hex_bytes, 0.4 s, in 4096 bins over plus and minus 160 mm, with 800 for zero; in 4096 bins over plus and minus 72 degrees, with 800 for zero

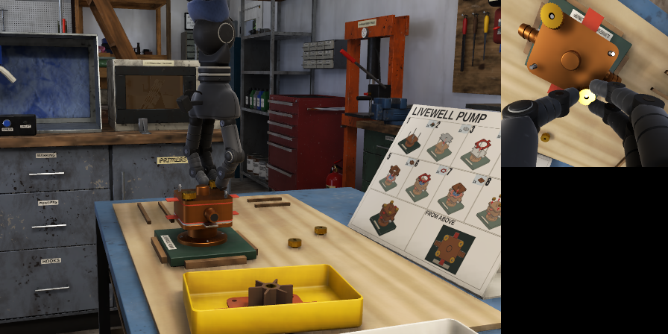R -65 197 1079, 1 100 0, -69 0 72, 12, tips 0 -18 176, 15 16 177, -15 17 178. Base. Camera 331, 0 16 99, 100 -1 0

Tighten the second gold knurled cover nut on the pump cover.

81080B802804802C8CFFF800800800800800800800800800800800800
